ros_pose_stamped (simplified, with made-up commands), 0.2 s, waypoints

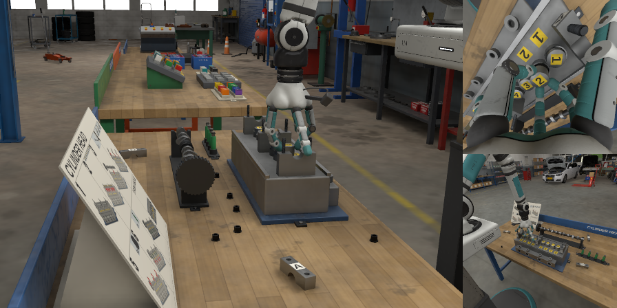R 448 -35 149, 0 0 -100, 98 -19 0, 29, tips 0 -22 146, 110 -36 132, 13 18 146, -13 18 146, -111 -36 130. Base. Camera 789 1182 466, -16 -95 -26, -99 17 1
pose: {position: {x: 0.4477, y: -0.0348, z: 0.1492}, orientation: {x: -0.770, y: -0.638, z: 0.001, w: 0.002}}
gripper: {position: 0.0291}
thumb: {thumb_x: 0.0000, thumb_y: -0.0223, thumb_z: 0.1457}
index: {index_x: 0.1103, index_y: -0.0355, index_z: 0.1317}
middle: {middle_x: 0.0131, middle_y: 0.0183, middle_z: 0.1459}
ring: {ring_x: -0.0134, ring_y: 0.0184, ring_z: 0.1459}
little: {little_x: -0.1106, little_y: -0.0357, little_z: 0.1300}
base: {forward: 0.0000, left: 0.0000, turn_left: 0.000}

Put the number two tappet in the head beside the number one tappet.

pose: {position: {x: 0.4485, y: -0.0333, z: 0.1415}, orientation: {x: -0.770, y: -0.638, z: 0.001, w: 0.002}}
gripper: {position: 0.0139}
thumb: {thumb_x: 0.0000, thumb_y: -0.0082, thumb_z: 0.1385}
index: {index_x: 0.1099, index_y: -0.0355, index_z: 0.1320}
middle: {middle_x: 0.0061, middle_y: 0.0084, middle_z: 0.1405}
ring: {ring_x: -0.0061, ring_y: 0.0073, ring_z: 0.1397}
little: {little_x: -0.1105, little_y: -0.0357, little_z: 0.1301}
